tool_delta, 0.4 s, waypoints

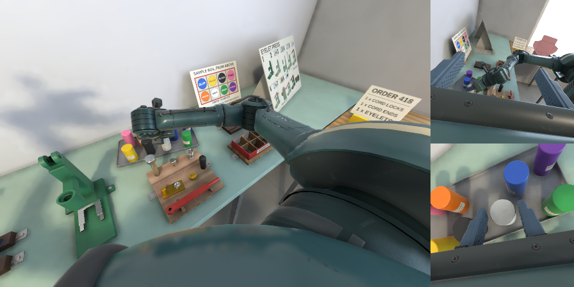R -207 391 438, -13 77 62, 98 1 19, 48. L -399 37 210, 82 7 57, 58 -7 -82, 110. Base. Head -36 45. Camera 468, 0 70 71, 100 0 0

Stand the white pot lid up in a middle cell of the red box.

R495500506500500500500 L500500500 B500500500
